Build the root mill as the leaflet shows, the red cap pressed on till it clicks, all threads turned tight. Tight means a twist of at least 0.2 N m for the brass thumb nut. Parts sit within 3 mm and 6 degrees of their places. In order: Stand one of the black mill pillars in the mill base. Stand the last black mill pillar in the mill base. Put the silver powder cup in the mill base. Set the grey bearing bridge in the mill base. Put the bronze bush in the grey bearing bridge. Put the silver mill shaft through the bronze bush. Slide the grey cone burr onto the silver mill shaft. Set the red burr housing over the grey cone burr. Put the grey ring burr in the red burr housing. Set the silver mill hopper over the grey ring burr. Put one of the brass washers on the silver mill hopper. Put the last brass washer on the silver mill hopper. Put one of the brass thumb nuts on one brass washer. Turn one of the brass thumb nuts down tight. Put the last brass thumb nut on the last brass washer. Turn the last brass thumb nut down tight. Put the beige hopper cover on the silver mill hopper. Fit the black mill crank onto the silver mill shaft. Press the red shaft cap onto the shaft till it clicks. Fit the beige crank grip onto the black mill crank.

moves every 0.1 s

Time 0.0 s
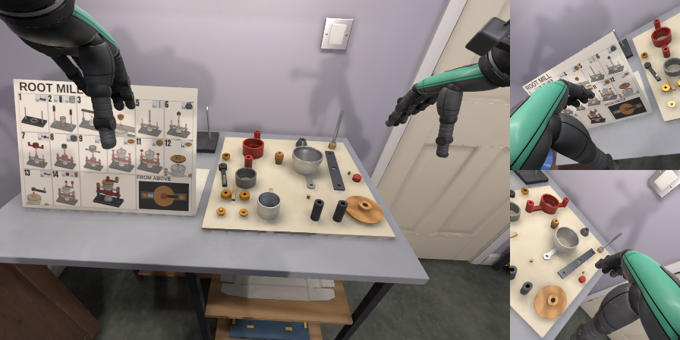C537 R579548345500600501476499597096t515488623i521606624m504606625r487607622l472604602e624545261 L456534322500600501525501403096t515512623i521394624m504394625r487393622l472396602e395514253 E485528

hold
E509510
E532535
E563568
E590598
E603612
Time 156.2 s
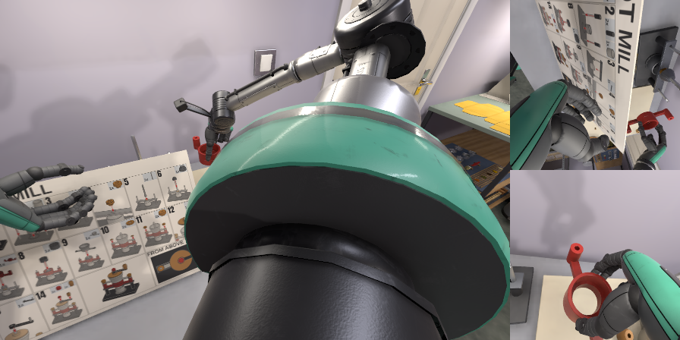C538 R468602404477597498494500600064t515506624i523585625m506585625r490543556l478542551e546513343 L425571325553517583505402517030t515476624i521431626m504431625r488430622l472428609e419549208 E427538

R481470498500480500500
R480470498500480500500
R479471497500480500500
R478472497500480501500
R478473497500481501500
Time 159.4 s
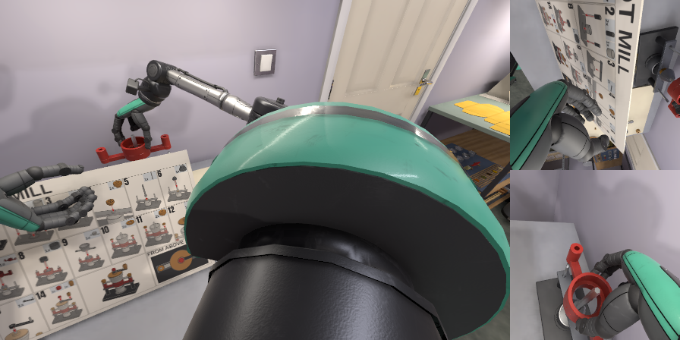C538 R418592392496597477402501521064t515506624i523585625m506585625r490543556l478542551e512554352 L425571325553517583505402517030t515476624i521431626m504431625r488430622l472428609e420549208 E427538

hold
R501496499
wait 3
R501499499500499500500
R502502499
R502503498500498501500
R502502498
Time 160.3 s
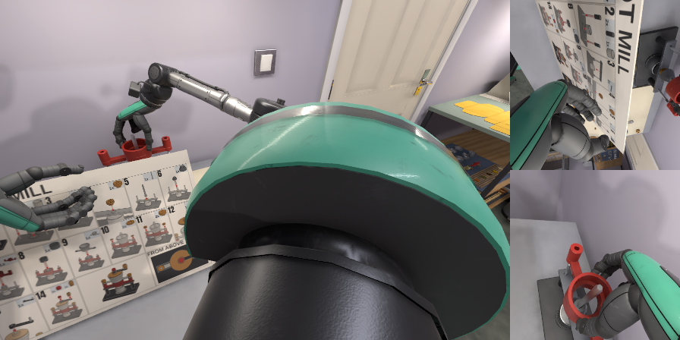C538 R418594391496597477402501519064t515506624i523585625m506585625r490543556l478542551e512554352 L425571325553517583505402517030t515476624i521431626m504431625r488430622l472428609e420549208 E427538

R501500499
hold
hold
hold
R500497498
R500499498
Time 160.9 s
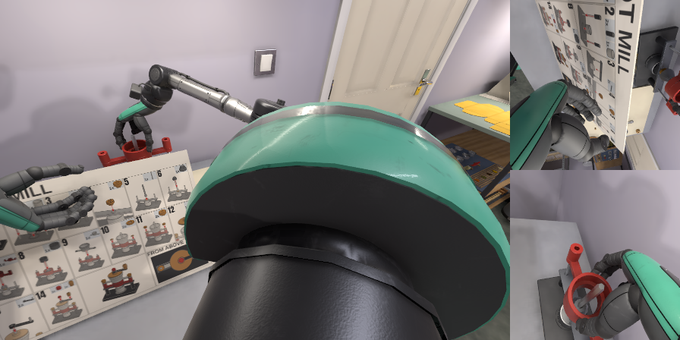C538 R418594391496597477402500519064t515506624i523585625m506585625r490543556l478542551e513555352 L425571325553517583505402517030t515476624i521431626m504431625r488430622l472428609e420549208 E427538

R500501498
R501502499
R501502499
R501502499
hold
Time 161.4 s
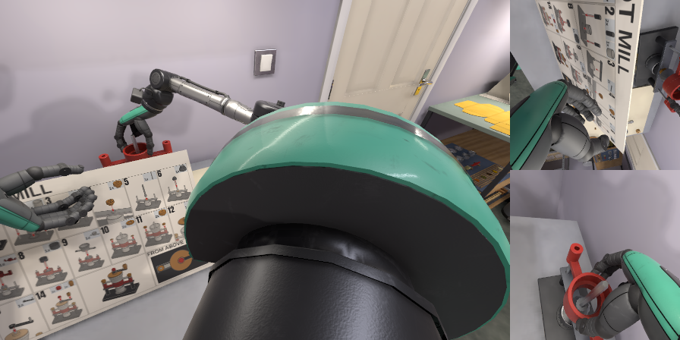C538 R418597391496597477402500519064t515506624i523585625m506585625r490543556l478542551e513555351 L425571325553517583505402517030t515476624i521431626m504431625r488430622l472428609e420549208 E427538

hold
hold
R501497499502500501500
R501498498503500502500
R502500497503500502500
R502501497
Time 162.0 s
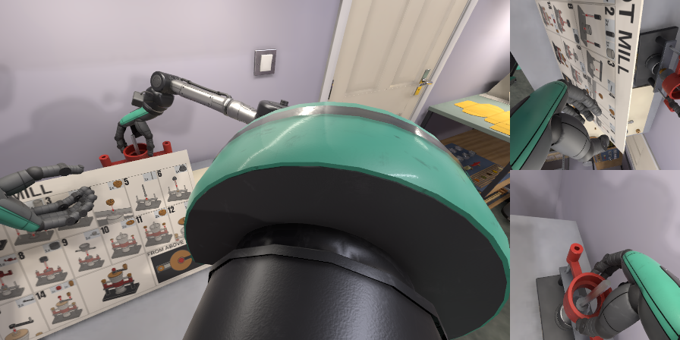C538 R418598391494598480402498519064t515506624i523585625m506585625r490543556l478542551e515555352 L425571325553517583505402517030t515476624i521431626m504431625r488430622l472428609e420549208 E427538

R501503498
R500505500499500499500
R499505501498500499500
R499502501497500499500
R500499500
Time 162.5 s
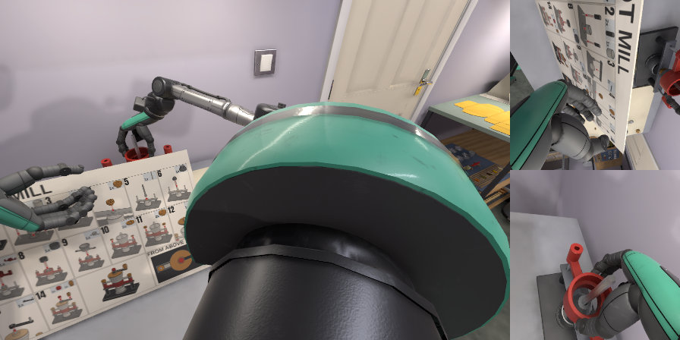C538 R418601391495597478402499519064t515506624i523585625m506585625r490543556l478542551e514557351 L425571325553517583505402517030t515476624i521431626m504431625r488430622l472428609e420549208 E427538

hold
hold
R501500499
R500504499
R500509499
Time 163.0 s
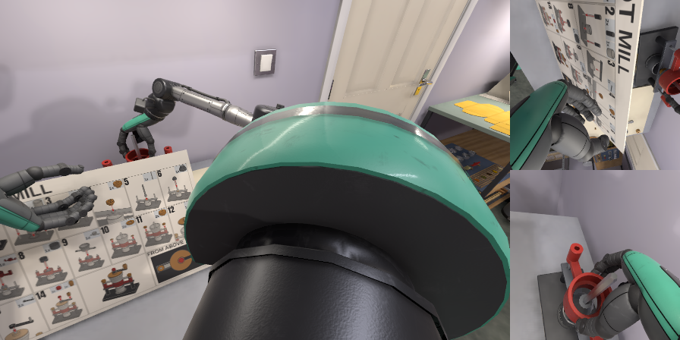C538 R418603391495597477402500519064t515506624i523585625m506585625r490543556l478542551e513557351 L425571325553517583505402517030t515476624i521431626m504431625r488430622l472428609e420549208 E427538

R500513500
R501515499
R501513499
R501508499
R500504499
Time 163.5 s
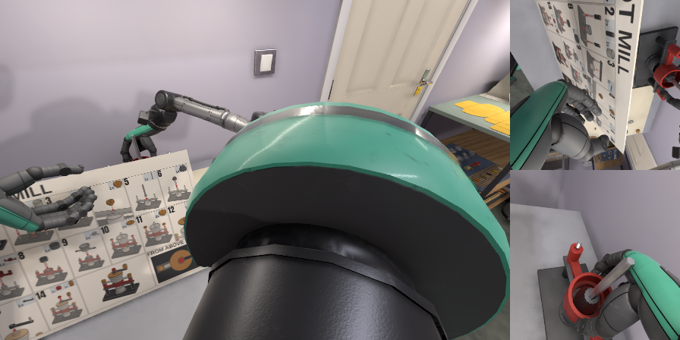C538 R418610391495597477402500519064t515506624i523585625m506585625r490543556l478542551e512560350 L425571325553517583505402517030t515476624i521431626m504431625r488430622l472428609e420549207 E427538

R500501499
hold
R501498499
hold
R501500499t501524498i499487499m501489499
Rt500508500i500496500m500496500
Rt500499500i500501500m500501500
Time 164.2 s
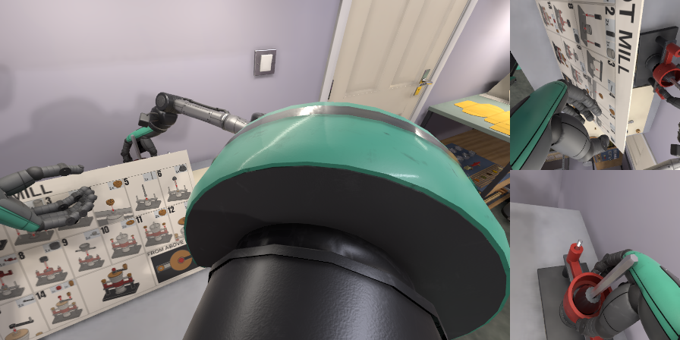C538 R418611391495597477402499519065t515506624i523586625m506585625r490543556l478542551e512560350 L425571325553517583505402517030t515476624i521431626m504431625r488430622l472428609e419549208 E427538

Rt500499500i500501500m500501500
Rt500498500i500501500m500501500
Rt500498500i500502500m500502500
Rt500495500i500505500m500505500r500499501l500499501
Ri500507500m500508500r501497503
Rt501497500i500505500m501505500r500498506l501498505
Ri500502500r500499504l501499504
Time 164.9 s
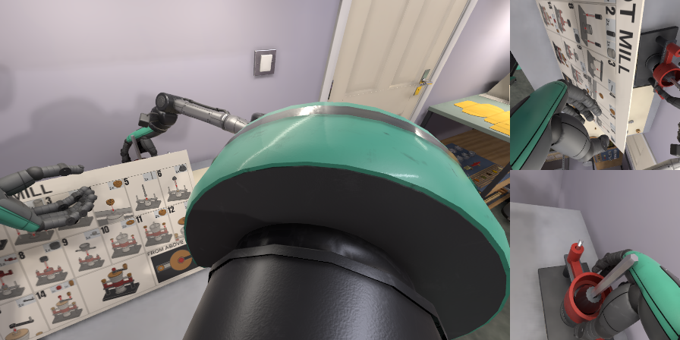C538 R418611391495597477402500519081t515499624i524594625m506594625r490540559l478540553e512560350 L425571326553517583505402517030t515476624i521431626m504431625r488430622l472428609e419549208 E427538

Rr500500503l501499506
Rt500501500r500500502
Rr500500502l501499503
Rr500500502l500500502
R500499500r500500502
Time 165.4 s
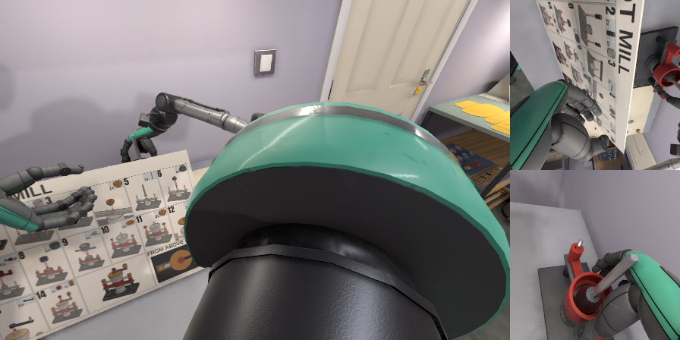C538 R418611391495597477402500519080t515499624i524595625m507594625r490540564l479539559e512560350 L425571326553517583505402517030t515476624i521431626m504431625r488430622l472428609e419549208 E427538

R500494500r500500502
R500487500
R500476500
R500466499
R499459499
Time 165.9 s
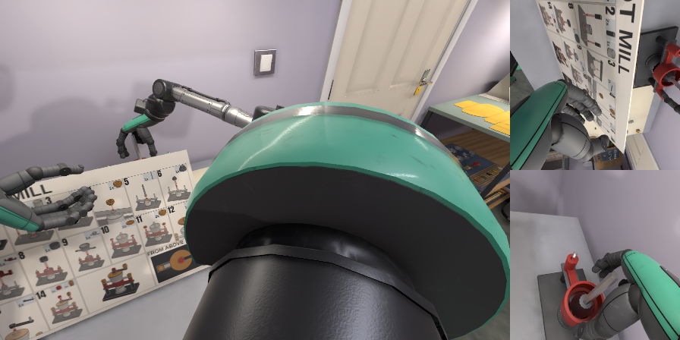C538 R418601391495597478402499519080t515499624i524595625m507594625r490540566l478539560e513558351 L425571326553517583505402517030t515476624i521431626m504431625r488430622l472428609e419549208 E427538

R500457500
R500459500
R500462500
R500471500
R500481500
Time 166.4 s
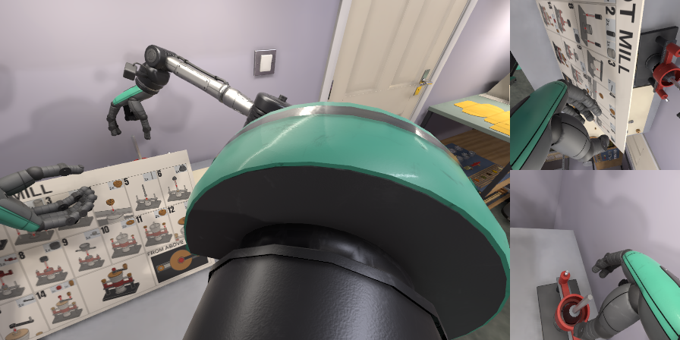C538 R418582391495597478402500519080t515499624i524595625m507594625r490540566l478539560e512552352 L425571326553517583505402517030t515476624i521431626m504431625r488430622l472428609e419549208 E427538

R500491499
hold
R500499500
hold
R501499500t500503500i500497500m500497500
R506497498i500498500m500499500e508494502
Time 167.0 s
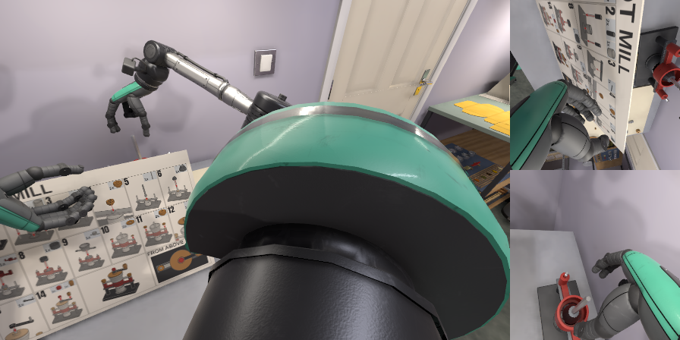C538 R418581391495597477402500519077t515501624i524593625m507593625r490540566l478539560e512552352 L425571326553517583505402517030t515476624i521431626m504431625r488430622l472428609e419549208 E427538

R513494497t500513501i500494501m500494500r500500499l501500498
R527491494500501500500t500501500i500499500m500499500r500500501l501500500
R540492491t500509500i500495500m500495499r500500499l500500499
R547497487t500497500i500500499m500499500r500500501l500500501e559437495
R549506484500500500500t500497500e551428487
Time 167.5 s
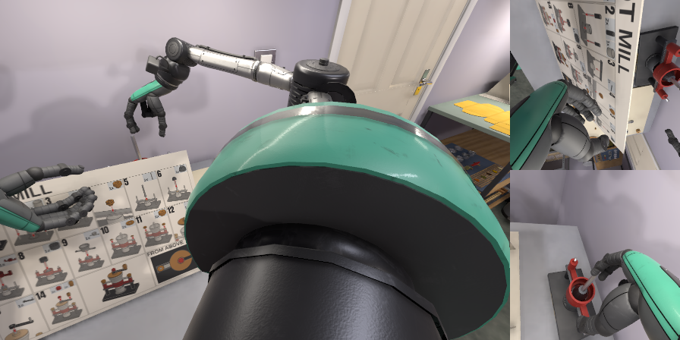C538 R435579387495598479402500519066t515508625i524589625m506589625r490540566l479539559e531536352 L425571325553517583505402517030t515476624i521431626m504431625r488430622l472428609e419549208 E427538

R550516484i500501500
R550523485499501500500
R549528486499502499500
R549530486
R548530486500501500500
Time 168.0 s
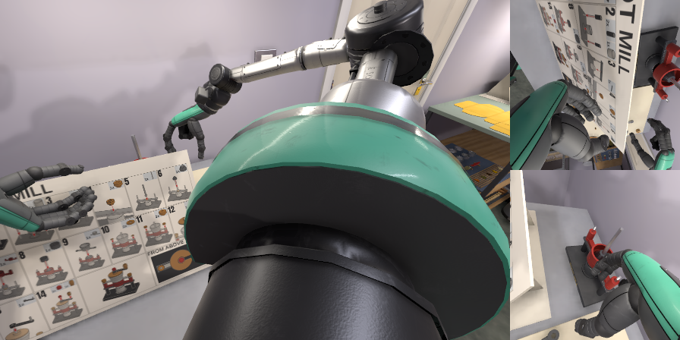C538 R460592379495598479402500521070t515505625i523589625m506589625r490540566l479539560e549515343 L425571325553517583505402517030t515476624i521431626m504431625r488430622l472428609e419549208 E427538

R547530486
R545532486500501499500e525504485
R544534487e527512485
R542536488e525515486
R540538489500500500500e522518487
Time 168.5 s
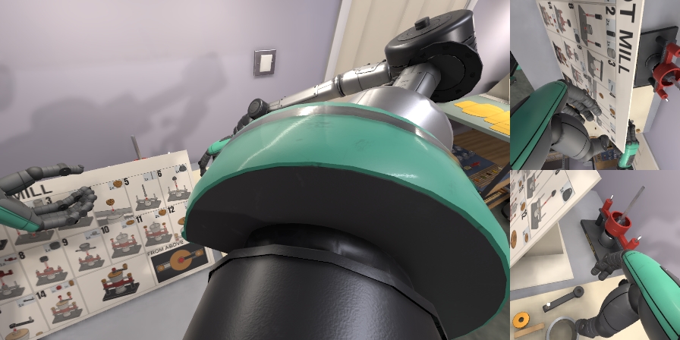C538 R483609372495598479403500522070t515504625i523589625m506589625r490540566l479539560e563518334 L425571326553517583505402517030t515476624i521431626m504431625r488430622l472428609e419549208 E427538

R534540490e517519491
R527539492500501499500e511518495
R517531495e505514499
R508522497e502513501
R502511500e500506501
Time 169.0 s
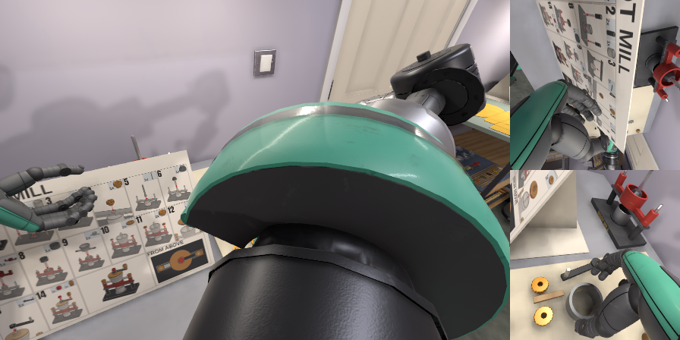C538 R492625369495598479403500523070t515504625i523589625m506589625r490540566l479539560e568527332 L425571326553517583505402517030t515476624i521431626m504431625r488430622l472428609e419549208 E427538

hold
hold
hold
hold
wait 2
R499501500
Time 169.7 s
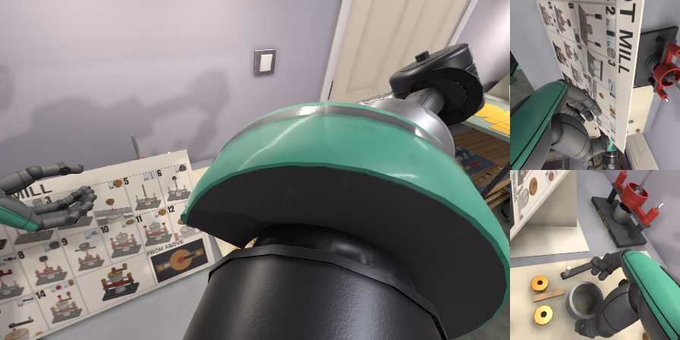C538 R492625370496598479403501523070t515504625i523589625m506589625r490540566l479539560e568527332 L425570325553517583505402517030t515476624i521431626m504431625r488430622l472428609e419548208 E427538

hold
R500500500
hold
hold
R500504501
R499509501
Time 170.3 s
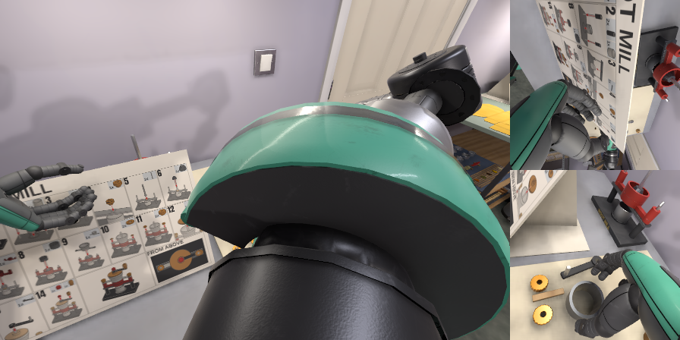C538 R492627370496598479403501523070t515504625i523589625m506589625r490540566l479539560e568527333 L425570326553517583505402517030t515476624i521431626m504431625r488430622l472428609e419549208 E427538

R499512501
R500511501
R500507500
hold
hold
hold
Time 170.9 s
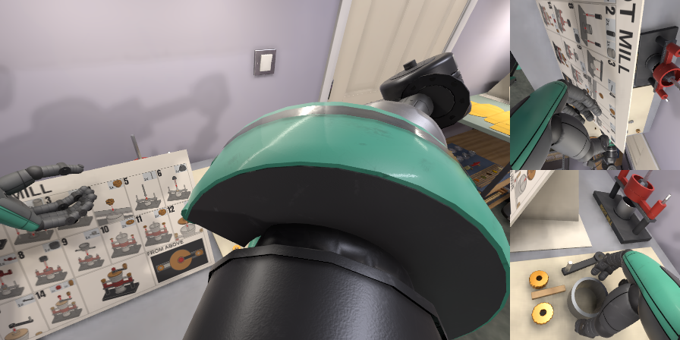C538 R492630370496598479403501523070t515504625i523589625m506589625r490540566l479539560e566530334 L425570326553517583505402517030t515476624i521431626m504431625r488430622l472428609e419548208 E427538

Rt500503500i500495500m500495500
hold
Ri500495500m500495500
Rt500503500i500495500m500495500
Ri500495500m500495500
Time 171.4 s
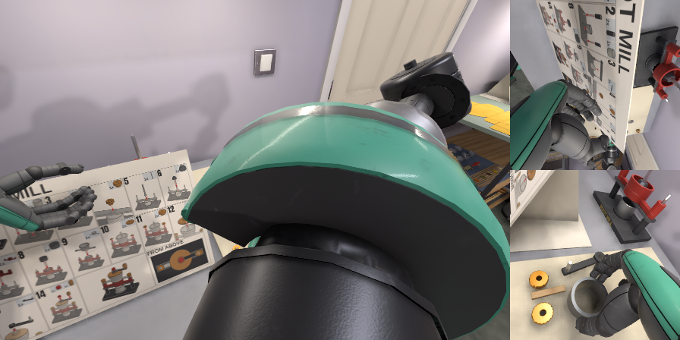C538 R492630370496598479403501523059t515508625i523582625m506582626r490540566l479539560e566530334 L425570325553517583505402517030t515476624i521431626m504431625r488430622l472428609e419548208 E427538

Rt500503500i500495500m500495500
Rt500503500i501500500m500495500
Rt500499500i500499500m500499500
Rt500509499i499495499m500496498r500500498l500500499
Rt501520498i499490499m500491498r500500497l500500497
Rt501526496i499487498m499488497r500500497l501500497
Rr500500497
Rt502527495i499485498m500485496r500500497l501501498
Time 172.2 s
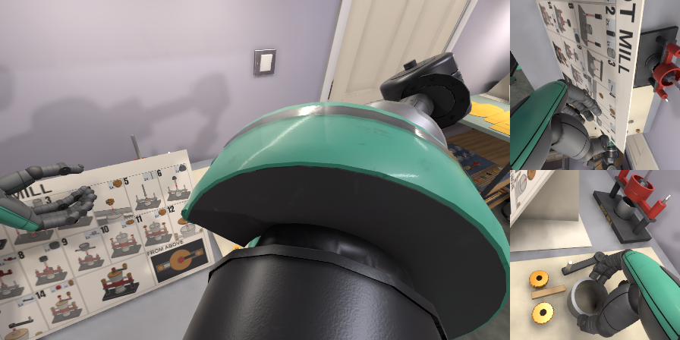C538 R492630370496598479403501523053t515511624i524579625m506578625r490540562l479539557e566530334 L425570325553517583505402517030t515476624i521431626m504431625r488430622l472428609e419548208 E427538

Rr500500497l500500498
Rr500500497l500500498
Rr500500497l500500498
hold
Rm499486497r500501498l500501498
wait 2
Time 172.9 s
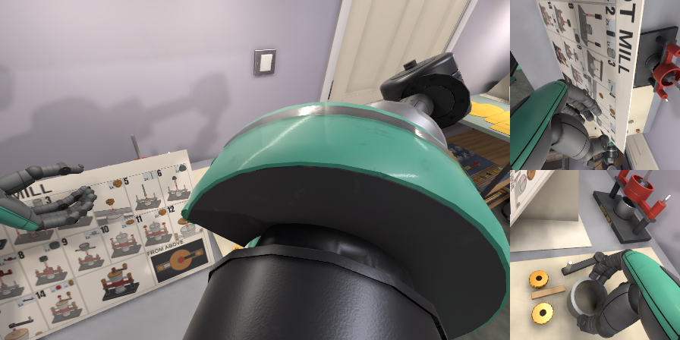C538 R492630370496598479403500523052t515511624i524578625m506578625r490541557l478541552e566530334 L425570325553517583505402517030t515476624i521431626m504431625r488430622l472428609e419548208 E427538

Rr500501499l500501499
hold
R500498500
R500496500r499501499
R500492500
R500488500
R500487500
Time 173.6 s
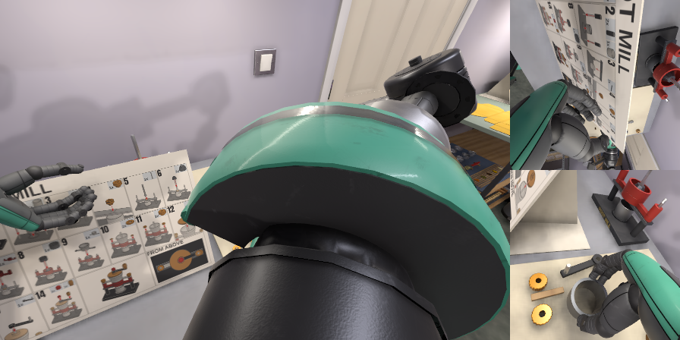C538 R492627370496598479403501523052t515511624i524578625m506578626r490542556l478542551e567529333 L425570325553517583505402517030t515476624i521431626m504431625r488430622l472428609e419548208 E427538

R500488500
R501492500
R500496500500500501500
hold
hold
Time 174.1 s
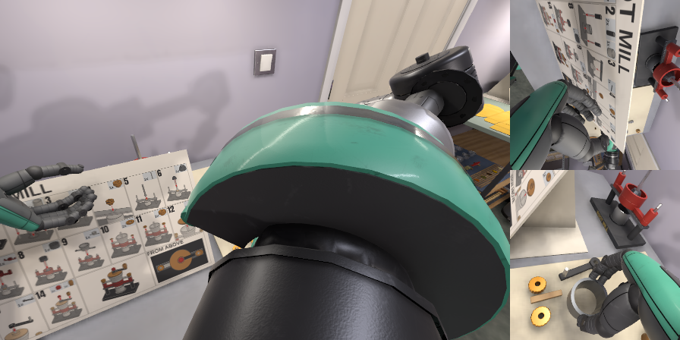C538 R492625370495598480403500523052t515511624i524578625m506578626r490542556l478542551e568527332 L425570325553517583505402517030t515476624i521431626m504431625r488430622l472428609e419548208 E427538

hold
R499493499
R497486500
R490475502
R481466505500502500500
R472460508500503499500
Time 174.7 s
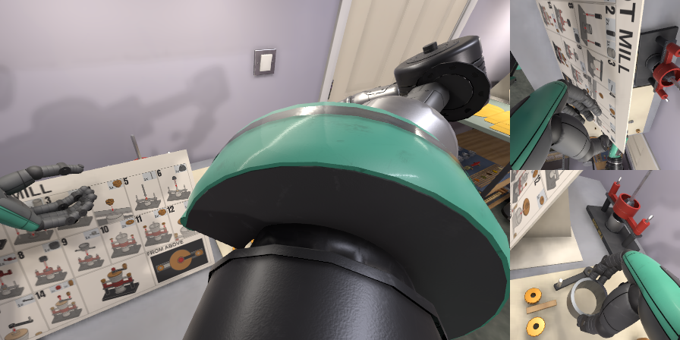C538 R488616371495598480403500524052t515511624i524578625m506578626r490542556l478542551e567523331 L425570325553517583505402517030t515476624i521431626m504431625r488430622l472428609e419548208 E427538

R466459509500504499500
R462460511500504500500
R461462511500504501500
R460463512500504500500
R459464512500504500500
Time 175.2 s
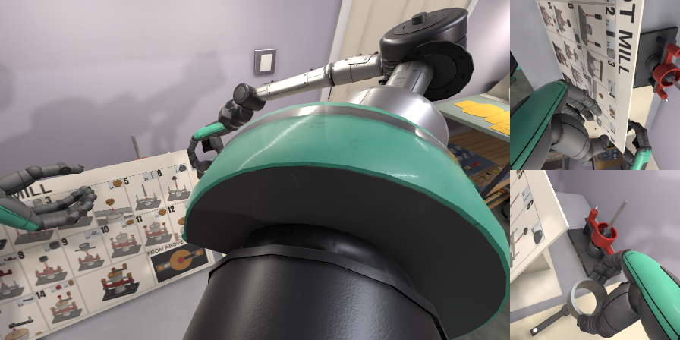C538 R469596377494598480405501531052t515511624i524578625m506578626r490542556l478542551e559517337 L425570325553517583505402517030t515476624i521431626m504431625r488430622l472428609e419548208 E427538

R458465512500504500500
R458466512500504501500
R458466511500504501500
R457466511500504500500
R456467511501504500500
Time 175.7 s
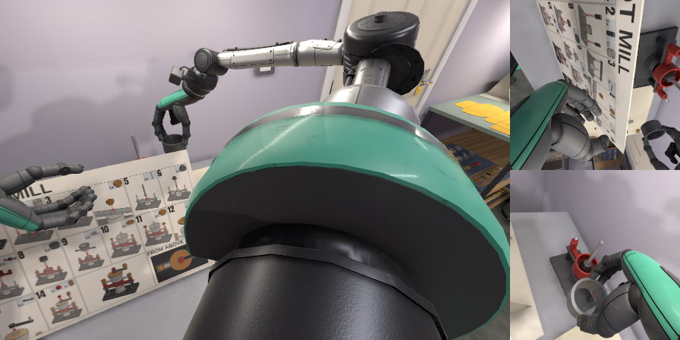C538 R448579383493598480407501538052t515511624i524578625m506578626r490542556l478542551e547519345 L425570325553517583505402517030t515476624i521431626m504431625r488430622l472428609e419548208 E427538

R455469512501504500500
R453473512501504501500
R453479513500504501500
R458492512500504501500
R464504510
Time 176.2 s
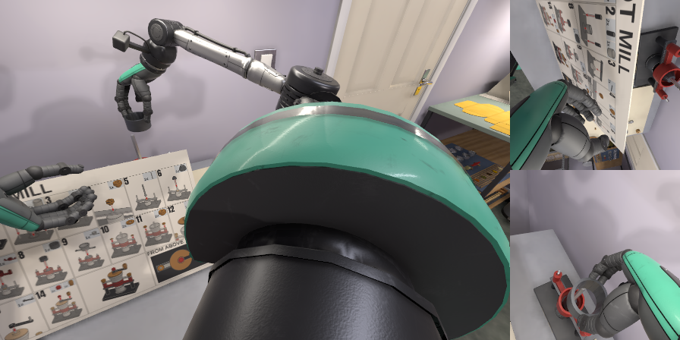C538 R425569390491597479411501545052t515511624i524578625m506578626r490542556l478542551e525542353 L425570325553517583505402517030t515476624i521431626m504431625r488430622l472428609e419548208 E427538

R475515506501501500500
R487522502
R496528500
R500529500
R500530500
